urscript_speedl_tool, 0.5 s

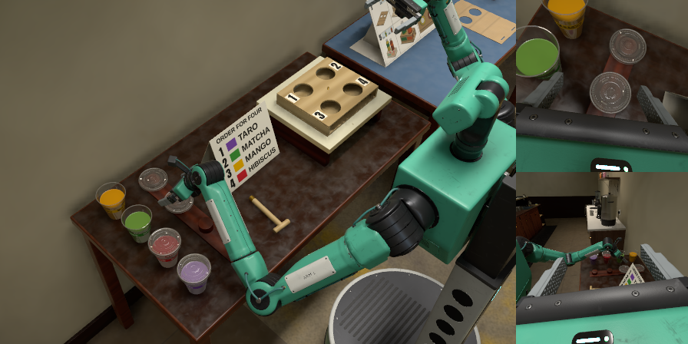R 359 955 1376, -77 7 -63, -63 -18 75, 110. L -258 1388 1092, -58 74 33, 50 1 87, 110. Base. Camera 1526, 0 77 64, 100 0 0

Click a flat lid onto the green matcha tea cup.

speedl(in_tool([0.000, 0.000, 0.000, 0.00, 0.00, 0.00]), a=5) # right
rq_move(0) # right
speedl(in_tool([-0.053, 0.055, 0.102, 0.00, 0.00, -0.01]), a=5) # left
rq_move(0) # left
set_base([0.000, 0.000, 0.000])
